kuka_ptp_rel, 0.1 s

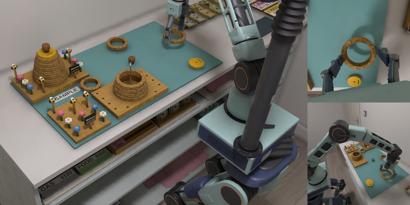R joints 21 47 -2 76 2 57 -38, 588 -225 72, 1 0 -100, 25 -97 0, 106. Torso joints 313. Base. Camera -430 917 1021, 52 -53 -67, -68 -73 5

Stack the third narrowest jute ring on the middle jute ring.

PTP_REL {A1 -1.74, A2 -2.70, A3 0.05, A4 3.45, A5 -0.13, A6 -0.78, A7 1.75}
GRIP(96.0)
